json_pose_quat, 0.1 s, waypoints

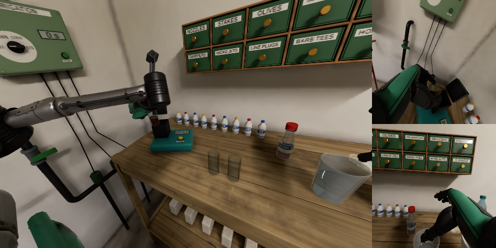R 552 -163 199, 60 51 -62, 80 -28 53, 96, tips 15 -12 123, 21 106 124, 4 107 126, -13 106 122, -29 105 102. L 504 417 229, 78 35 -52, 42 -91 2, 20, tips 14 -21 124, 15 -68 125, 7 -45 62, -11 -43 56, -22 -42 51. Head 30 16. Camera 178 47 369, 75 49 -44, 49 -86 -11
{"right": {"position": [0.552, -0.163, 0.199], "rotation": [0.009, 0.671, 0.599, 0.436], "gripper": 0.096, "thumb": [0.015, -0.012, 0.123], "index": [0.021, 0.106, 0.124], "middle": [0.004, 0.107, 0.126], "ring": [-0.013, 0.106, 0.122], "little": [-0.029, 0.105, 0.102]}, "left": {"position": [0.504, 0.417, 0.229], "rotation": [0.099, -0.850, -0.193, -0.479], "gripper": 0.020, "thumb": [0.014, -0.021, 0.124], "index": [0.015, -0.068, 0.125], "middle": [0.007, -0.045, 0.062], "ring": [-0.011, -0.043, 0.056], "little": [-0.022, -0.042, 0.051]}, "head": [0.531, 0.274]}

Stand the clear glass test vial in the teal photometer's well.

{"right": {"position": [0.553, -0.164, 0.199], "rotation": [0.005, 0.671, 0.601, 0.435], "ring": [-0.013, 0.107, 0.122], "little": [-0.028, 0.104, 0.102]}, "left": {"position": [0.534, 0.438, 0.225], "rotation": [0.113, -0.822, -0.198, -0.522], "gripper": 0.006, "thumb": [0.016, -0.037, 0.121], "index": [0.017, -0.053, 0.122], "ring": [-0.010, -0.042, 0.056]}, "head": [0.526, 0.285]}
